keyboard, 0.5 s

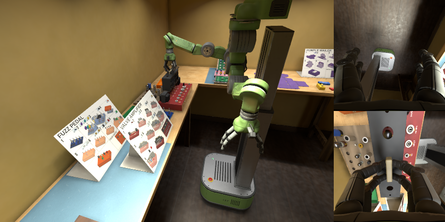R 10 467 1433, 1 100 0, 95 -1 -31, 7, tips 18 -12 145, 18 11 145, -18 11 145, -18 -12 145. L 289 519 551, 0 100 0, -98 0 18, 126, tips 18 74 147, 18 -74 147, -18 -74 147, -18 74 147. Base. Camera 722, -2 51 86, 100 4 0

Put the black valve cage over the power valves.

R> f39 x7 thumb 0 -1 1 ring 0 -1 0
